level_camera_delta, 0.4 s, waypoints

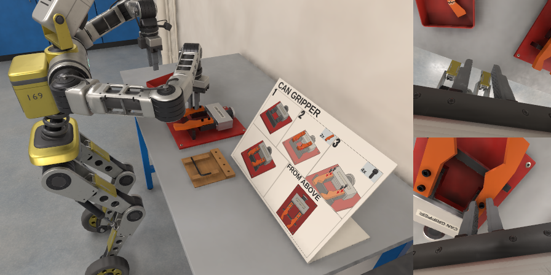R -51 580 975, 0 100 0, -93 0 37, 15. L -211 471 1102, 0 100 0, 51 0 -86, 34. Base. Camera 657, 0 60 80, 100 0 0

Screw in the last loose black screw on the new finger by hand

R500500500500514500492 L500500500 B500500500
